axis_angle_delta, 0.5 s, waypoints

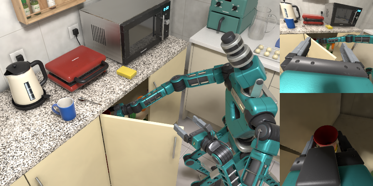R 772 -267 222, 91 -17 -39, -18 -98 0, 70. L 400 156 548, 43 -90 -7, -90 -43 -7, 94. Camera 666 895 1370, -7 -76 -65, -99 11 -2

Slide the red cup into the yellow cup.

right position: 0.0 -0.1 -3.5; gripper: 6.4
left position: 0.0 0.0 0.0
